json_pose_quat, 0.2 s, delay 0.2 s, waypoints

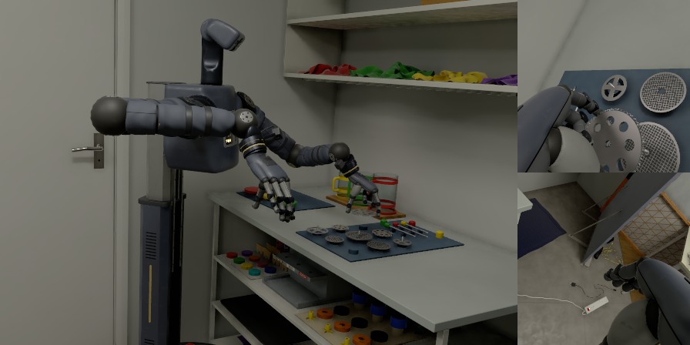R 399 -440 240, 0 0 -100, 87 -50 0, 96, tips 15 -12 123, 21 106 124, 4 106 125, -13 107 122, -28 104 102. L 555 195 106, 0 0 -100, -100 0 0, 61, tips 15 7 124, 15 -95 125, 6 -44 69, -10 -41 61, -22 -41 55. Base. Camera 725 -1649 565, -28 94 -19, 95 30 5
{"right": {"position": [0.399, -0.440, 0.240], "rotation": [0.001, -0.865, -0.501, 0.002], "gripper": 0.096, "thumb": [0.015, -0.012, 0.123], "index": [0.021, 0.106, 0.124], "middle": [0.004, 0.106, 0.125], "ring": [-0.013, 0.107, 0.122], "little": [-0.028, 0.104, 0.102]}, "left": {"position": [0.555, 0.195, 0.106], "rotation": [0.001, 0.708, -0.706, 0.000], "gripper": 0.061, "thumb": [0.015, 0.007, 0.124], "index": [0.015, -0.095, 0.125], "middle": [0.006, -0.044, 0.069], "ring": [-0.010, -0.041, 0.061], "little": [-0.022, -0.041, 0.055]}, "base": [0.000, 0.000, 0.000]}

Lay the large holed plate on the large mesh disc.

{"right": {"position": [0.400, -0.439, 0.240], "rotation": [0.000, -0.865, -0.501, 0.002]}, "left": {"position": [0.549, 0.181, 0.077], "rotation": [0.000, 0.705, -0.709, 0.000], "gripper": 0.047, "thumb": [0.015, 0.002, 0.126], "index": [0.015, -0.089, 0.126], "ring": [-0.010, -0.041, 0.062], "little": [-0.021, -0.041, 0.055]}}
